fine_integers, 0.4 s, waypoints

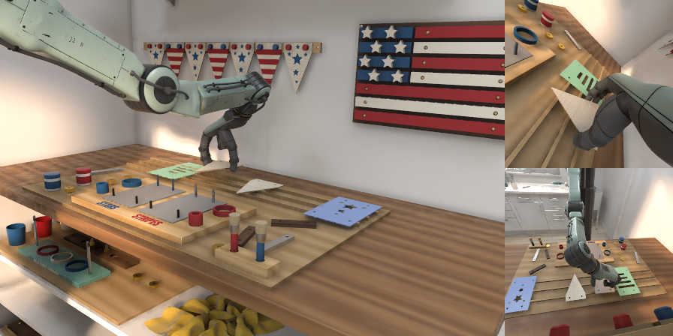R 676 384 62, 8 5 -100, -41 91 2, 82, tips 20 5 148, 31 102 150, 8 110 150, -13 49 74. Base. Camera 159 -825 380, 45 86 -24, 89 -45 2
67574,38433,6155,-6375,29856,554,8163,1983,499,14832,3101,10159,14991,829,10984,14983,-1334,4941,7411,0,0,0

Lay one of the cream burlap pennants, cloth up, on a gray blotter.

67579,38360,8574,-6378,29872,560,6682,2007,991,14851,3094,10018,14994,849,10788,14978,-1331,4943,7401,-16,0,-1
